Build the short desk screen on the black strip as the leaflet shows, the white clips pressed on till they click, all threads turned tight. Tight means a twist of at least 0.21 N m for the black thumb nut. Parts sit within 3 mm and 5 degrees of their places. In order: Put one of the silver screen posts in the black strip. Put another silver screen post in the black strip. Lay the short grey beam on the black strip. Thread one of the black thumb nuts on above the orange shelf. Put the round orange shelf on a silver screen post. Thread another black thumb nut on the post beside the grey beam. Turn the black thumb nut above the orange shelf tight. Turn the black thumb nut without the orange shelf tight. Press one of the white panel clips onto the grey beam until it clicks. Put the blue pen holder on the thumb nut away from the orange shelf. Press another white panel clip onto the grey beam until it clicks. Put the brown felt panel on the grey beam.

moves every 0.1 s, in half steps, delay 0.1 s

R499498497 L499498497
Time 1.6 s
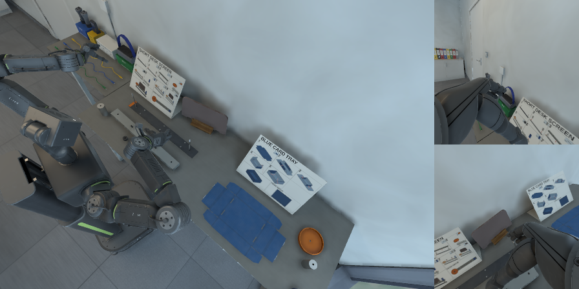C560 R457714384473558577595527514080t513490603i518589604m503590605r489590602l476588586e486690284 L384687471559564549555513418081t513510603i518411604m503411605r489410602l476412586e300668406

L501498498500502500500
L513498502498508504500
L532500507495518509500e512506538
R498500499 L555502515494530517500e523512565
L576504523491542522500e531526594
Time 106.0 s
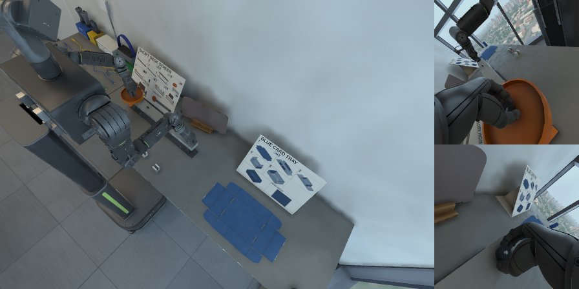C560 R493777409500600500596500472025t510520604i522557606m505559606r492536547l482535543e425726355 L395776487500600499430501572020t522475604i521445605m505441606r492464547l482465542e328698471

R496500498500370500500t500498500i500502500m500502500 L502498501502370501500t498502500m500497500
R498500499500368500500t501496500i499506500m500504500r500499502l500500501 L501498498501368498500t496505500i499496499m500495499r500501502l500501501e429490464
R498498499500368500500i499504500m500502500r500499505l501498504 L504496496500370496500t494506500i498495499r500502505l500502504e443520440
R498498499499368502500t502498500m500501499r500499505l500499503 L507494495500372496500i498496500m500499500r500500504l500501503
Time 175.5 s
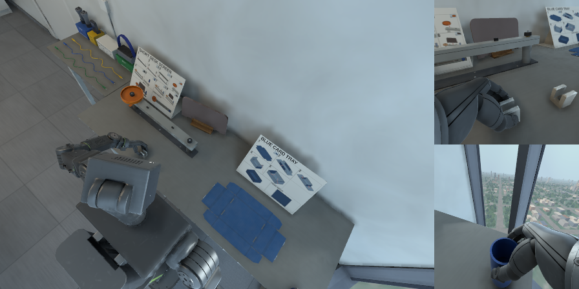C560 R636792215535582545580500439047t513507605i518566605m503567606r490562602l477564591e532731208 L424804397543582462433500426024t514480604i518443606m503444605r489445603l476446592e373718348

R500492500t501523496i500488498m500492498l500498500 L500492500
R500478500t500522496m500491498 L500480500
R500460500i499487498 L500462500
R498444499i499488498 L498446499
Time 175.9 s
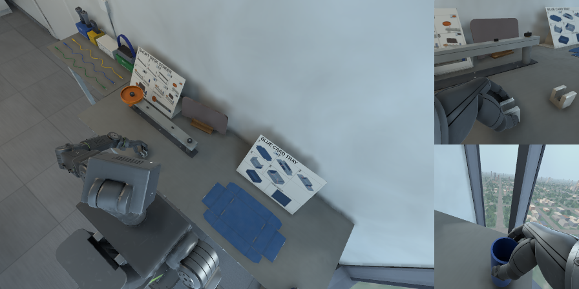C560 R636791215535582545580500439045t513509605i518566605m503567605r489562602l477562591e532731208 L424803397542582462433500426024t514480604i518443605m503444605r489445603l476448592e372717348

R498440499 L498442499
R498448499 L498448499t499479494r501504499
R500464500 L500464500
R500480500 L500480500
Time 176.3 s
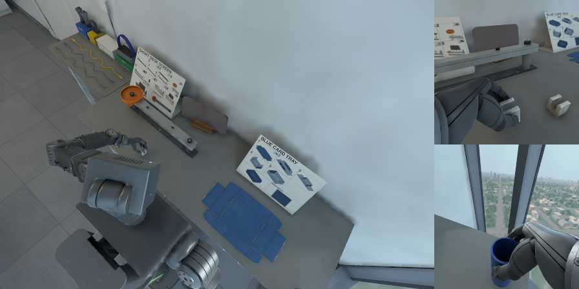C560 R636782215535582545579500439045t513509605i518566605m503567605r489562602l477562591e529730205 L424794397542582462433500426024t514480604i518443605m503444605r489445603l476448592e367710349

hold
hold
hold
hold
B501505500
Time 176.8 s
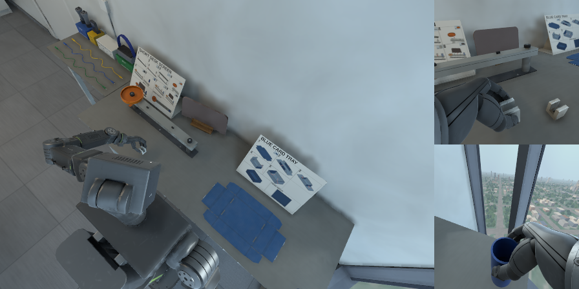C560 R636780215535582545580500439045t513509605i518566605m503567605r489562602l477562591e529729205 L424792397542582462433500426024t513480605i518444605m503444605r490445603l476448592e366708349

B502515500
B504526500
B506536500
Rt499522496 B508545500
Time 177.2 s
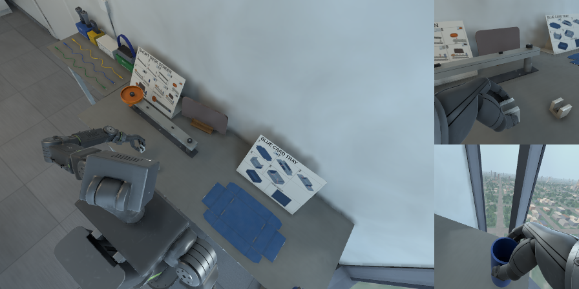C560 R633781218534582546580500440045t513509605i518566605m503567605r489562602l477562591e525729209 L421791401542582462433500426024t513480605i518444605m503444605r490445603l476448592e362708353

Lt498479494 B509553500
R499498502 L499500502 B510559500
B511563501
B511566501
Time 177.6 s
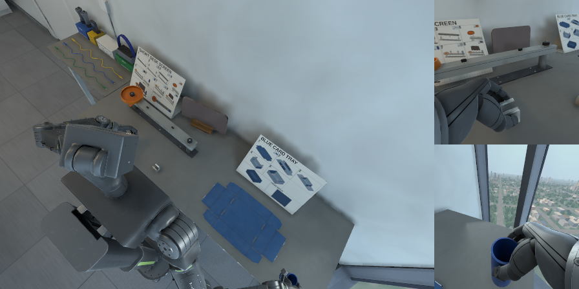C560 R618780235535582546580500439045t512509604i518566605m503567605r489562602l477562591e511729225 L406792418542582462433500426024t512480605i518444605m503444605r490445603l476448592e348708369

B511567500
B511567500
B511565500
B510560500
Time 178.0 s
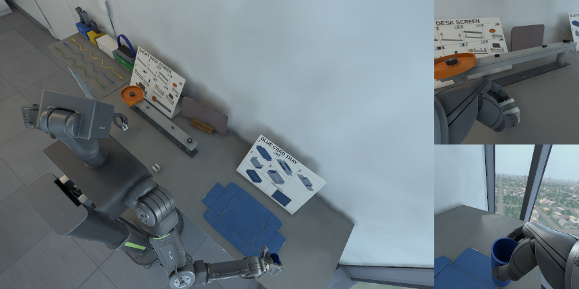C560 R602780254535582545580500440045t512509604i518566605m503567605r489562602l477562591e492729247 L390792437543582462433500426024t512481605i518444605m503444605r490445603l476448592e329708391

B509554500
B508547500
B507538500
B505528500
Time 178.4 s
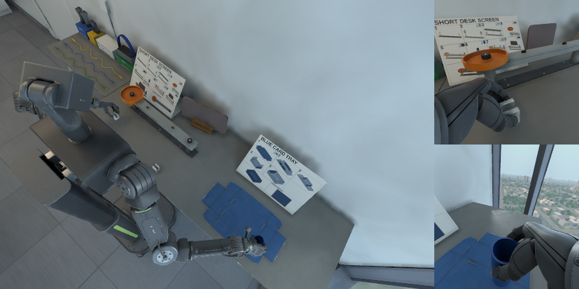C560 R585779274535582545580499440045t512509604i518566605m503567605r489562602l477562591e477729264 L373792456543582461433500426024t512481605i518444605m503444605r490445603l476448592e313708408

B503518501
L503496495
hold
hold
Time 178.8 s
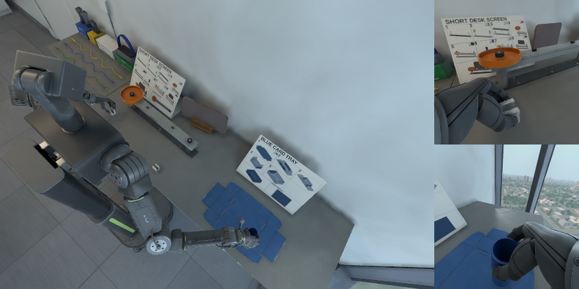C560 R578779282535582545580500440045t512509604i518566605m503567605r489562602l477562591e471729271 L365792464543582461433500426024t512481605i518444605m503444605r490445603l476448592e307708415

Lt501479494
hold
hold
hold
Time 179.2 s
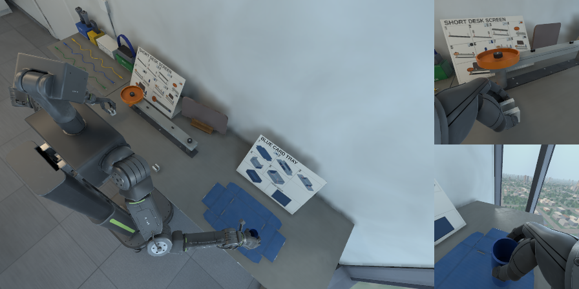C560 R579780281535582546580500440045t512509604i518566605m503567605r489562602l477562591e471729271 L366792463543582462433500426024t513481605i518444605m503444605r490445603l476448592e308708415

hold
hold
R487494516500494500500
R475486537500486500500
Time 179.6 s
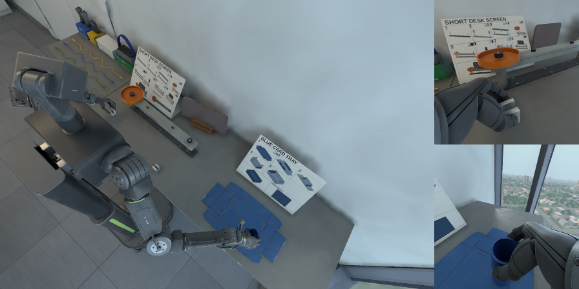C560 R579780281535582546580500440045t512509604i518566605m503567605r489562602l477562591e471729271 L366792463543582462433500426024t513481605i518444605m503444605r490445603l476448592e308708415

R456476565500474500500
R442470583500466500500
R432466598500462500500
R429464605500460500500
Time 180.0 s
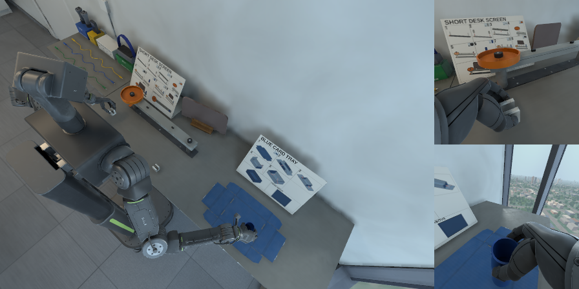C560 R573777290529582549586499449045t512509604i518566605m503567605r489562602l477562591e466729268 L366792463543582462433500426024t513481605i518444605m503444605r490445603l476448592e308708415

R427464609500458500500
R429462610500456500500e482474469
R427464609502456501500
R427464609502456501500
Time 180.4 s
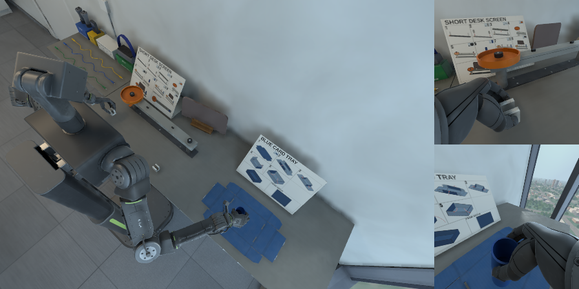C560 R560771308518583554596499470045t512509604i518566605m503567605r489562602l477562591e461727264 L366792463543582462433500426024t513481605i518444605m503444605r490445603l476448592e308708415

R427464609502456501500
R428462611500456500500
R428462611500456500500
R428462611500456500500
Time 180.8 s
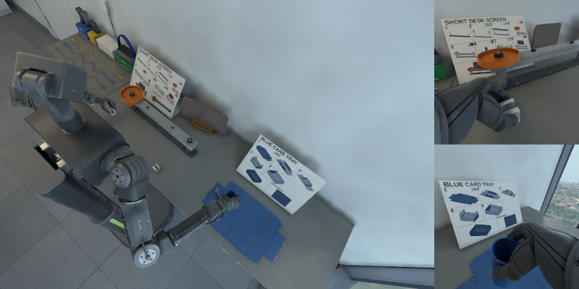C560 R550765324506582556600499492045t512509604i518566605m503567605r489562602l477562591e461724261 L366792463543582462433500426024t513481605i518444605m503444605r490445603l476448592e308708415

R427464609502456501500
R427462609502456501500e547488501
R427462609502456501500e554490509
R428462611500456500500e562494518
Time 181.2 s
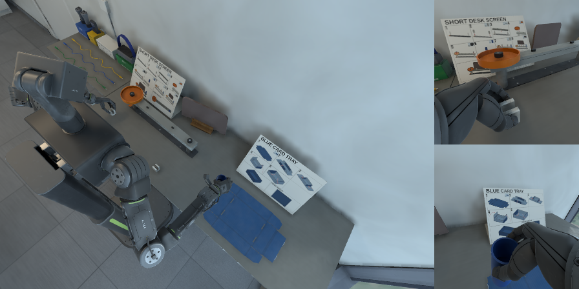C560 R535758345490583555598499519045t512509604i518566605m503567605r489563602l477562591e465722261 L366792463543582462433500426024t513481605i518444605m503444605r490445603l476448592e308708415

R428462611500458500500e567500527
R428462611500458500500e573502537
R429464610500458500500e575506547
R429466610500456500500e575510560
